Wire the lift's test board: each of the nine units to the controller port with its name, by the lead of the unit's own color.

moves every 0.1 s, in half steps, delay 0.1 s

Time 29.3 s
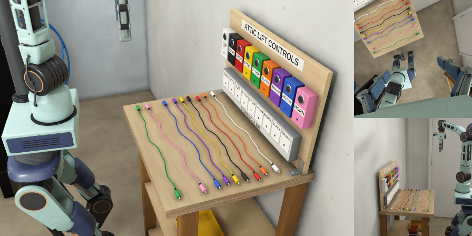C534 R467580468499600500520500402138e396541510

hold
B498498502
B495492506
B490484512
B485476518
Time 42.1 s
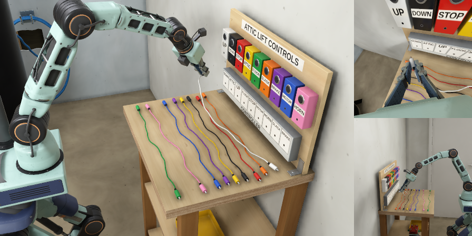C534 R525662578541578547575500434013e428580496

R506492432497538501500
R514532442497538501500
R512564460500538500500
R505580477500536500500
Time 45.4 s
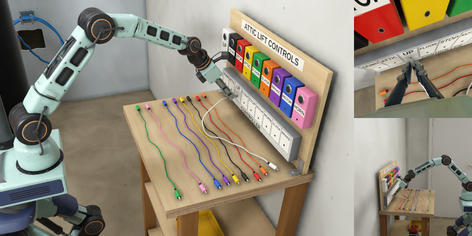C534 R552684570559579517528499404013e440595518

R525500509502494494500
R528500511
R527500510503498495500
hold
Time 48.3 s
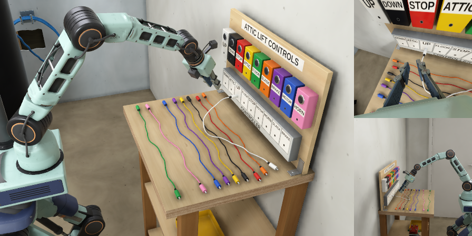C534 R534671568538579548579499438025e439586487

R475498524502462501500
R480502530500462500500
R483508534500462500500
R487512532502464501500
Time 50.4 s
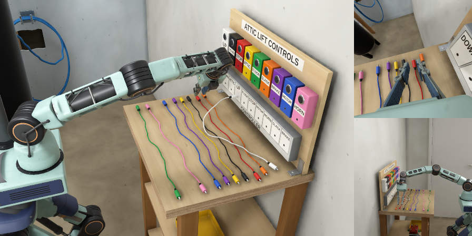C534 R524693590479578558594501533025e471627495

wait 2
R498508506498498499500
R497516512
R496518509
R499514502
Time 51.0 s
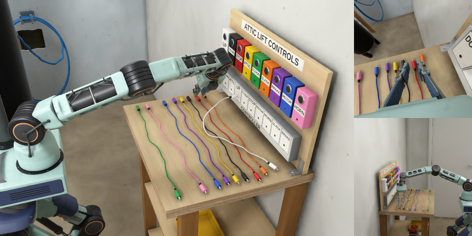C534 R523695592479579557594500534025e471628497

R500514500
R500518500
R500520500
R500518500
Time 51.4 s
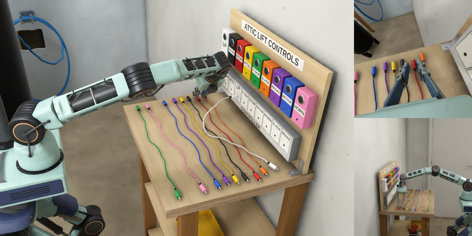C534 R523699592479579557594500534025e471629496

R502514501e505514496
R502512501
R501508498
hold
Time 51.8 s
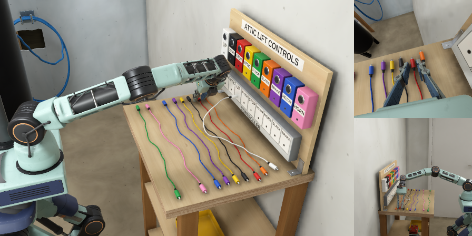C534 R523701592479579558594500534025e472632496

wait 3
R500506500500498500490
R500506500500498500490
R500506500498500499476
hold
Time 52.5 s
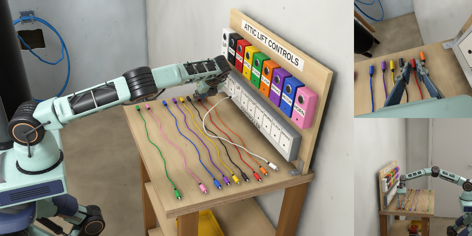C534 R523701592478578558594500535015e472632496

hold
hold
R502490497
R503466488500502500500
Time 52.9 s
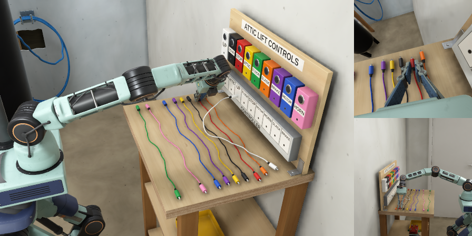C534 R523701592479579558594500535013e472632496

R501438479500508500500
R499420468500520500500
R501416465500530500500
R500422464500534500500
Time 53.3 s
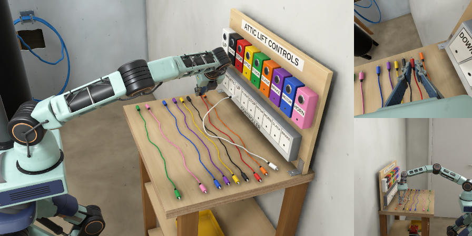C534 R524690588483579559596500528012e469622490

R500430467500534500500
R500434467499536502500
R502434463499536502500
R503436462500536500500
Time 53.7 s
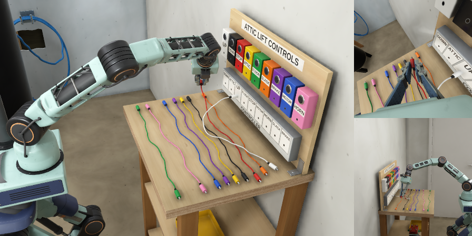C534 R524674580500579561600500501012e458605481

R506440458500536500500
R506442454500536500500
R508448451500536500500
R512454445500536500500
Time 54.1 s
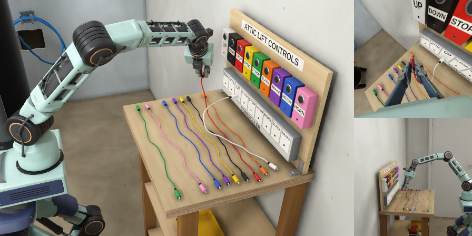C534 R525660571517579559596500473012e445591477

R515464440499536502500
R518478435499536502500
R522492433500536500500
R524506434500536500500
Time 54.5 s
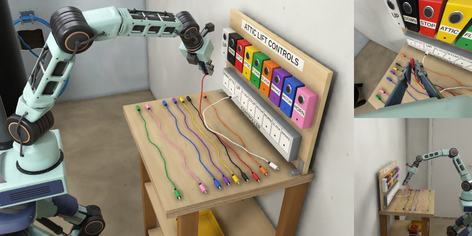C534 R528652558532579552585500448012e432582476

R528518439500538500500
R533530445498538499500
R537538455498536499500
R541544467500536500500
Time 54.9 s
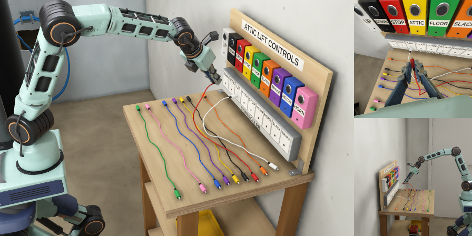C534 R534656545545579542568500426012e426579478

R545550479500538500500
R545554489498538499500
R547560497498532499500
R548564503500524500500
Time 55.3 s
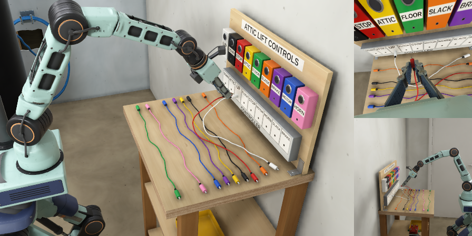C534 R544667539555579527545500411012e430581486

R548564507500516500500
R541554510
R530540510
R520528506
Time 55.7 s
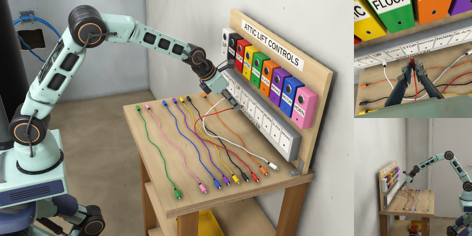C534 R554680541557579520533500406012e440587494

R511516505
hold
hold
R500498500500502500500
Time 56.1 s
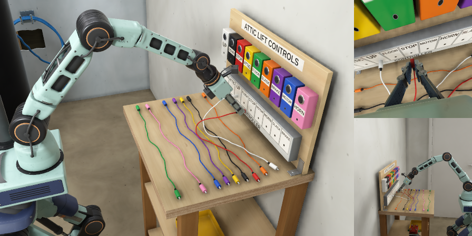C534 R557684542558579520534500406012e443590495

R500500500
hold
hold
hold
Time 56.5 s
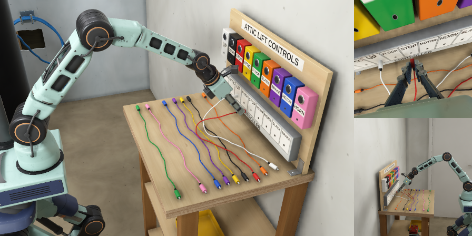C534 R556684542558579520533500405012e443590496

R509500501500502500500
R518500502
R518502505500502500500
R511502505
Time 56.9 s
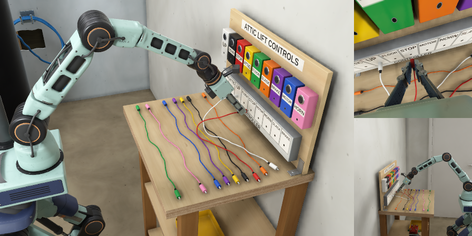C534 R558684542558579519532499405012e444591497

R509500504
R512498503
R517500504501498498500
R520500506502496497500
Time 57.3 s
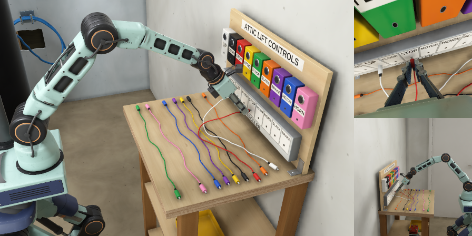C534 R561684543558579519531500405012e446593497

R528500509502498494500
R533500512
R528500509502500494500
hold
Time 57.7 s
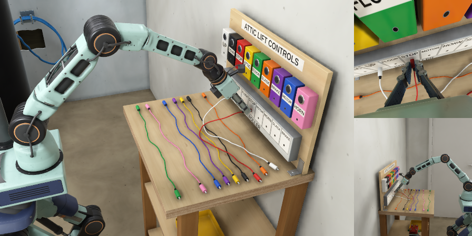C534 R563684543558579519533499405013e448595497

R523500508
hold
R519500508
R509498504502500497500
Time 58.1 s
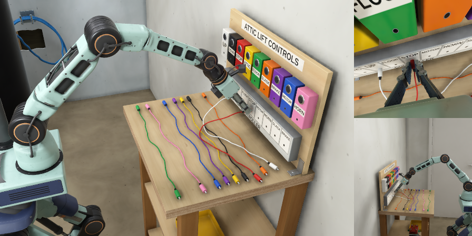C534 R563684544558579520533499406012e449595497

R498498499500500500500
R496498500
hold
hold
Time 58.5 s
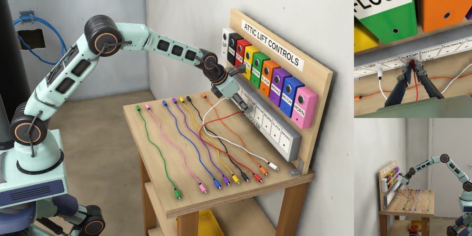C534 R563684544558579520533499406013e448594497

hold
hold
R496498500500500500512
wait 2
R500500500
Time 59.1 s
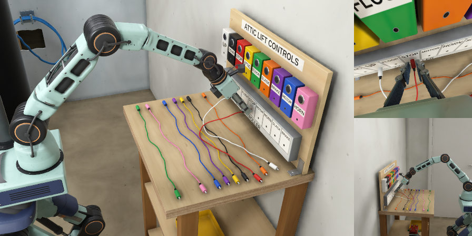C534 R563684543558579520533499406025e448594497

R486490496501498503500
R459470490
R441456488500488500500
R438458496500474500500
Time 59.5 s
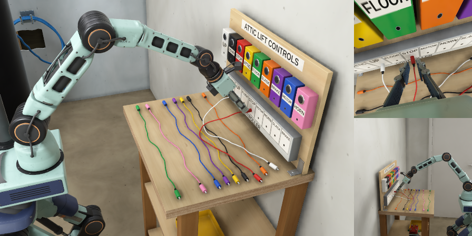C534 R557680542557579521535500406025e444591495

R446468498500464500500
R448474507500462500500
R450478515500460500500e491496432
R451480523499460502500e499504440
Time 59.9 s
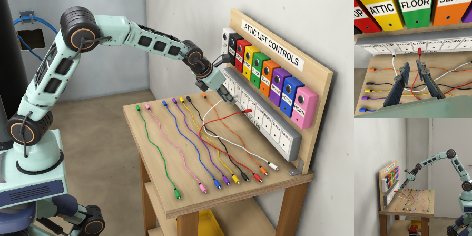C534 R545673543551579535557499418025e437585483

R455486528499460502500
R456492535502460501500
R461496539502460501500
R464498541500460500500
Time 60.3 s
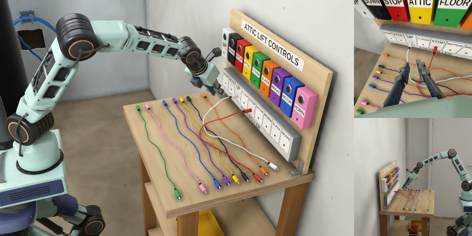C534 R535670549538579548579499438025e437586472

R468502546500462500500
R468506549502462501500
R472508551502460501500
R473510549500460500500
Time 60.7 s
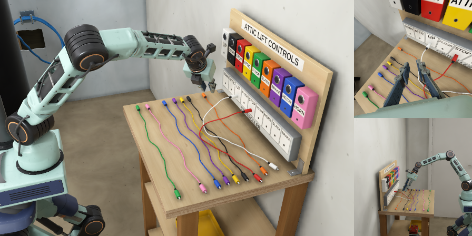C534 R528670559523579557593500464025e443591468

R473514549500462500500
R473514552500462500500
R477518550500462500500
R476520549502462501500
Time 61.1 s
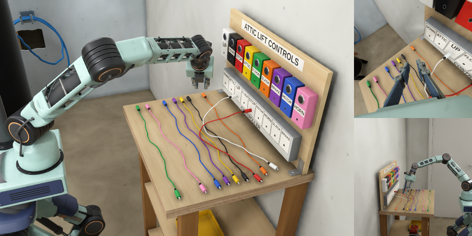C534 R522673570505579561600499492025e453600469

R477526547502462501500
R478530548500462500500
R481534547500464500500
R481540545500466500500
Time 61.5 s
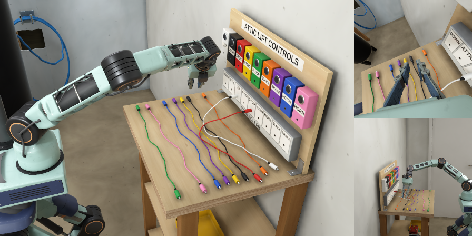C534 R517679581487579560598500521025e463611476

R484546540500476500500
R488550533
R492544523
R495532516
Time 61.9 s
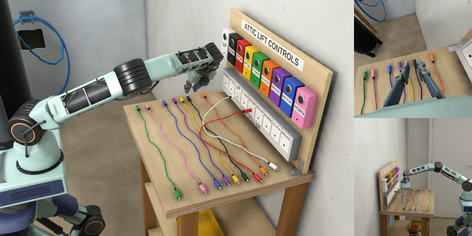C534 R514689589478579558594500535025e469621485

R497518508
R501508503
hold
hold
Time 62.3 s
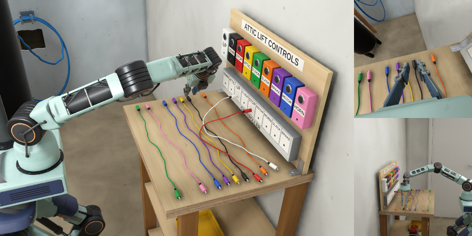C534 R514693590479579558594500535025e469623486

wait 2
R498506506
R499514513500502500500
R500518512
R501516503
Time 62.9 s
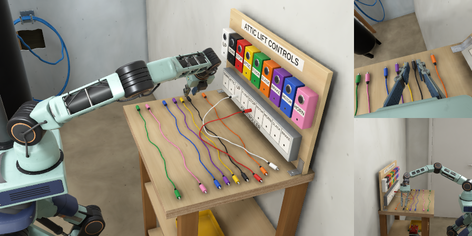C534 R513694592479579558594500534025e470623487

R500516500
R500518500
R500518500
R500518500
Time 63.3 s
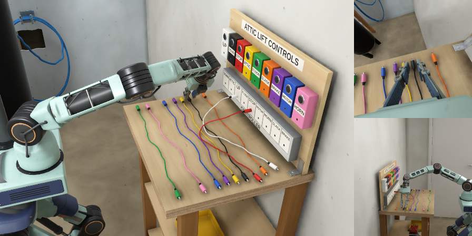C534 R513698592479579558594500534025e470625487

R500516500
R500512500
hold
hold
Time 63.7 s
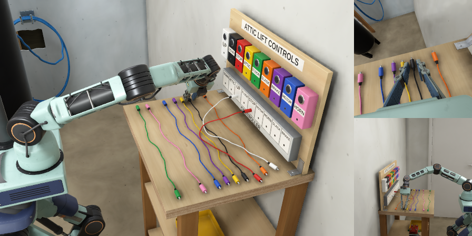C534 R513701592479579558594500534025e471626487

hold
hold
hold
R500504500500500500475
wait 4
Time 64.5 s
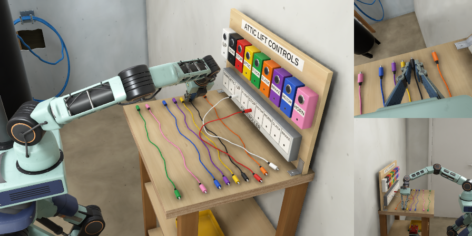C534 R513701592479579558594500534013e471627487

hold
R501490498498502499500
R502466497498508499500
R499446494500516500500
